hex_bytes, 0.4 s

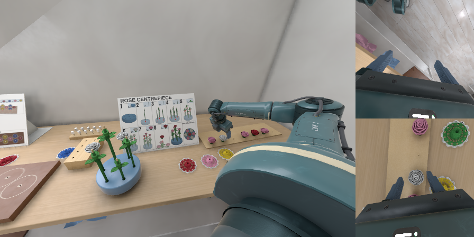R 265 410 549, 42 87 25, 50 0 -86, 61. L -453 292 -89, 0 100 0, -73 0 -68, 110. Base. Head -43 30. Camera 481, 0 50 87, 100 0 0

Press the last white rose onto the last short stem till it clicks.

7D9800845800800800723800800800800800800000800800800800800
